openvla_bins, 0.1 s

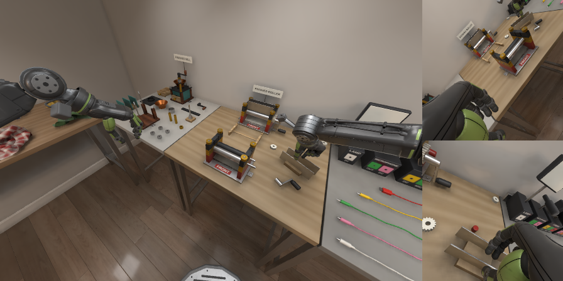R 372 65 613, 0 74 67, 88 -33 36, 18, tips 15 31 124, 23 63 125, 6 63 126, -10 40 66, -21 39 59. L -272 -11 486, 0 74 67, -81 39 -43, 30, tips 15 -24 125, 21 -69 126, 4 -69 126, -13 -69 122, -27 -71 109. Base. Camera 550, 0 -74 -67

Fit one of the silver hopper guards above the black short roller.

130 128 129 128 128 128 47 128 128 128 128 128 128 128 128 128 128 128 128 128 128 128 128 128 128 128 128 128 79 128 128 128 128 128 128 128 128 128 128 128 128 128 128 128 128 128 128
